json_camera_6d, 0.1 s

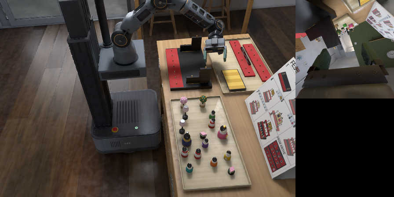R 346 -206 1329, -12 93 -34, 94 0 -34, 86. Base. Camera 962, -6 -70 -72
{"arm": {"position": [0.346, -0.206, 1.329], "rotation": [0.317, 0.356, 0.879, 0.941, -0.002, -0.338], "gripper": 0.086}, "base": [0.000, 0.000, 0.000]}

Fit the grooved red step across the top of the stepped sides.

{"arm": {"position": [0.379, -0.220, 1.354], "rotation": [0.517, 0.110, 0.849, 0.850, 0.056, -0.524], "gripper": 0.089}, "base": [0.000, 0.000, 0.000]}
